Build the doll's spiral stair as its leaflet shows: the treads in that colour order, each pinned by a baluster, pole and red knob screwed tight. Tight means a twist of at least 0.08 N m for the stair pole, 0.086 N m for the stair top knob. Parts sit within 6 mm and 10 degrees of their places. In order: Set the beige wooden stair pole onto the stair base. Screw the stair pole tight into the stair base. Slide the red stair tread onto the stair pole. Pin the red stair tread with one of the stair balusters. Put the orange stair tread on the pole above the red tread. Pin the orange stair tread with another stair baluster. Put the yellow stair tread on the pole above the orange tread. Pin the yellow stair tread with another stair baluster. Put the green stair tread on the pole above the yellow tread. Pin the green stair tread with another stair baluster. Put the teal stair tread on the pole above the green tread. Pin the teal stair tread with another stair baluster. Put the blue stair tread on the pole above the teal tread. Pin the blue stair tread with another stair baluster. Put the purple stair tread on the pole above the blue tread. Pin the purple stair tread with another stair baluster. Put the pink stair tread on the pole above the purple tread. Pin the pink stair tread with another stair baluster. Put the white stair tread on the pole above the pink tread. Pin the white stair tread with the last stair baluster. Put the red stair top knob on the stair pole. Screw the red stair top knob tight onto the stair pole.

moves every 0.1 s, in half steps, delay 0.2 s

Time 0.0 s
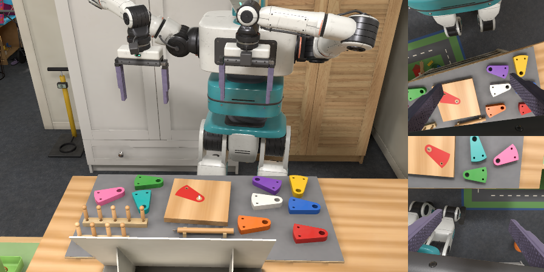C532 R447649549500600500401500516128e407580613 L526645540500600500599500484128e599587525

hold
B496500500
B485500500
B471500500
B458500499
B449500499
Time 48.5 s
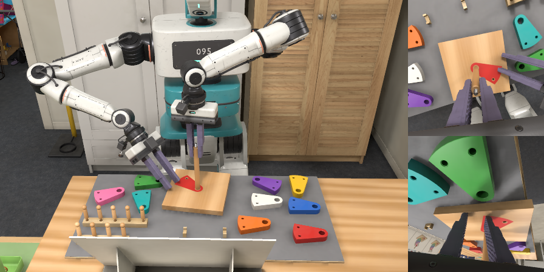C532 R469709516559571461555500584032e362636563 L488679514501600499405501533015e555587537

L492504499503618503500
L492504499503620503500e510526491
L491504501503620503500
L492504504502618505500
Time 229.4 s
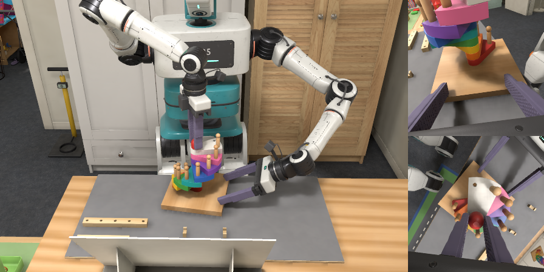C532 R488669514500600500537500407029e424571537 L508708509414549515518500598108e606649557

R501500498498528499500
R501500498498530499500
R501500498500530500500
R501500498500526500500
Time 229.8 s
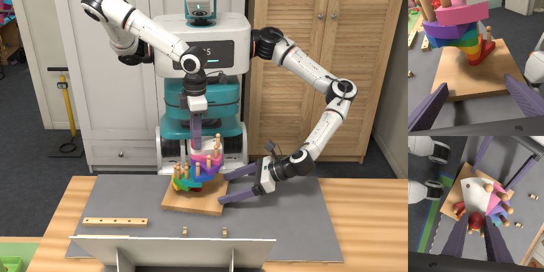C532 R488669514500600500518500402029e425569539 L508708509414549515518500598108e606649557

R501500498500516500500
hold
R501500498500502500500
hold
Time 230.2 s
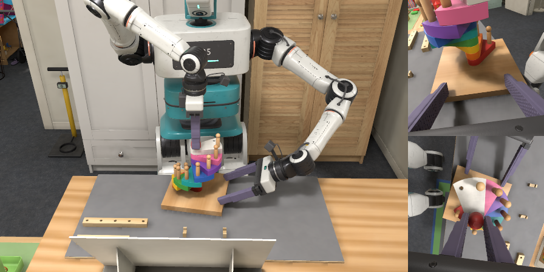C532 R488669514500600500500500400029e427567540 L508708509414549515518500598108e606649557

R501500498500502500513 L504502500
L516486497500500496500
L530464499499500487500
L554444503494500464500
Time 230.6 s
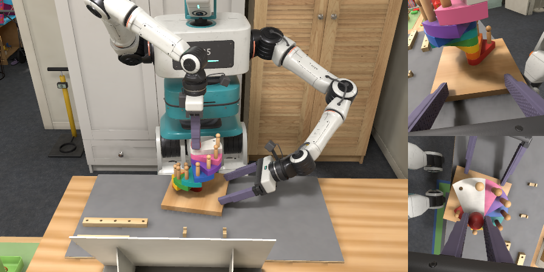C532 R488669514500600500499500400029e427567540 L509708509415550515518500598108e606649557

R499496497 L574434513490502441500
R491486501500498500500 L587426519486502422500
R478472502500496500500 L594424522486500412500
R456466505500486500500 L597422521485500413500
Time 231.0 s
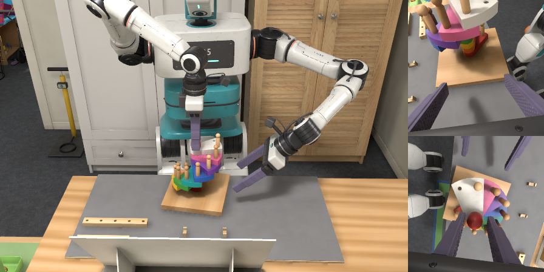C532 R488668513500600500499500400042e427567540 L522695511435576512518500598108e612633559

R431466506500474500500 L592422522488500423500e473400486
R411474510501464498500 L570436518491500443500
R395484512500454500500 L545456512496500464500
R391494513502448501500e381546522 L523480506500500483500
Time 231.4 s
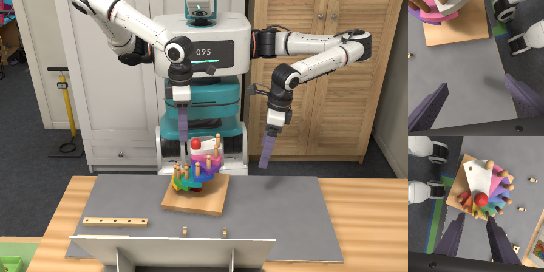C532 R476661515500600500513500401042e416566544 L542678516489599501517501599108e611609558

R393496513502448501500e379570517
R397498513501454503500e394568527 L500500500
R407500510501462503500e415560533
R429500508501474503500e438554524
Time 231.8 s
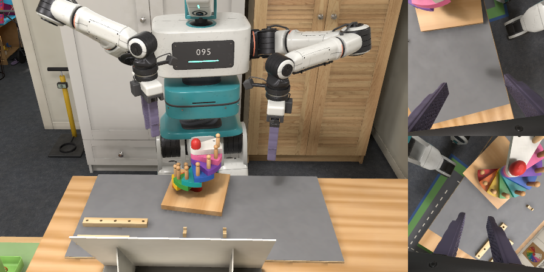C532 R453659517501600500549500413042e389575550 L546674517500600500517500599108e609603558

R453500506501486503500
R476500502501494503500
hold
R500500500
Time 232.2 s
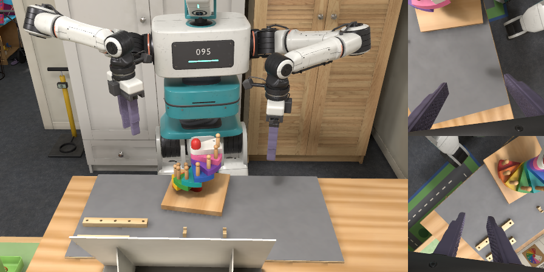C532 R439659519501600501563500423042e374587556 L546674517500600500517500599108e609603558

hold
hold
hold
hold
